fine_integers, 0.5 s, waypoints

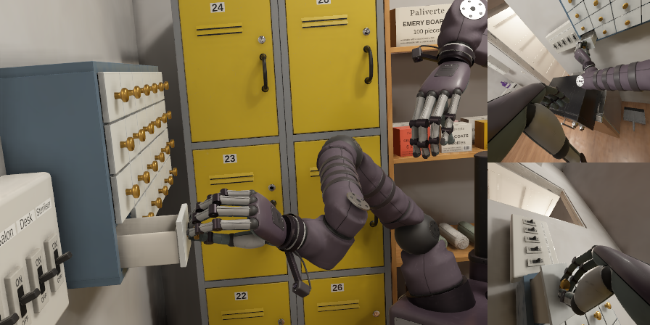R 826 -204 1317, 70 -71 1, 51 50 70, 2, tips 17 33 139, 22 56 140, 4 45 139, -12 47 136, -27 50 121. L 414 13 1404, 0 0 -100, -100 0 0, 114, tips 15 24 137, 21 -109 141, 4 -109 141, -13 -110 136, -28 -111 118. Camera 1346 416 1565, -71 -68 -17, -68 73 -8
82632,-20355,131664,11073,11061,-145,227,1660,3312,13866,2230,5569,13992,417,4509,13930,-1246,4722,13617,-2727,4961,12081,41368,1298,140446,22220,-22207,-35,11420,1505,2437,13741,2105,-10923,14063,400,-10931,14050,-1255,-10999,13594,-2806,-11108,11815

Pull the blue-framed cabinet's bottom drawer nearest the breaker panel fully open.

81824,-19007,131758,11029,11211,-113,0,1680,5045,13262,2038,4485,13599,425,4242,13692,-1247,4715,13618,-2728,4955,12083,41435,1350,140423,22224,-22208,-14,11420,1504,2437,13742,2106,-10923,14063,400,-10931,14051,-1255,-10998,13595,-2806,-11108,11815
